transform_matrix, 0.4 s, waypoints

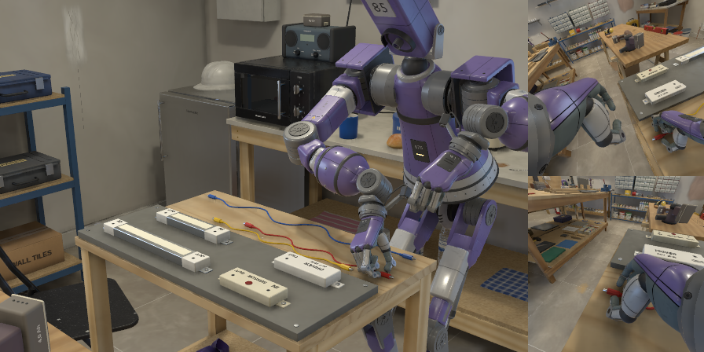R 503 224 2, -2 47 -88, 100 4 0, 12, tips 17 28 107, 18 66 107, 7 44 75, -10 40 67. L 514 319 188, 2 -29 -96, -100 -4 -1, 12, tips 17 -28 106, 18 -66 108, 6 -43 74, -10 -40 66. Base. Camera 1646 1044 689, -65 -69 -31, -72 69 -1
right matrix: -0.035 0.999 -0.018 0.503 0.880 0.040 0.473 0.224 0.473 0.001 -0.881 0.002; gripper: 0.012; thumb: 0.017 0.028 0.107; index: 0.018 0.066 0.107; middle: 0.007 0.044 0.075; ring: -0.010 0.040 0.067
left matrix: 0.034 -0.999 0.016 0.514 -0.957 -0.037 -0.287 0.319 0.287 -0.005 -0.958 0.188; gripper: 0.012; thumb: 0.017 -0.028 0.106; index: 0.018 -0.066 0.108; middle: 0.006 -0.043 0.074; ring: -0.010 -0.040 0.066
base: 0.000 0.000 0.000

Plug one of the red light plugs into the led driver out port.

right matrix: -0.035 0.999 -0.018 0.503 0.881 0.039 0.472 0.224 0.473 0.001 -0.881 -0.002; thumb: 0.018 0.028 0.107; middle: 0.006 0.043 0.075
left matrix: 0.034 -0.999 0.015 0.514 -0.957 -0.037 -0.287 0.319 0.287 -0.005 -0.958 0.188; index: 0.017 -0.066 0.107
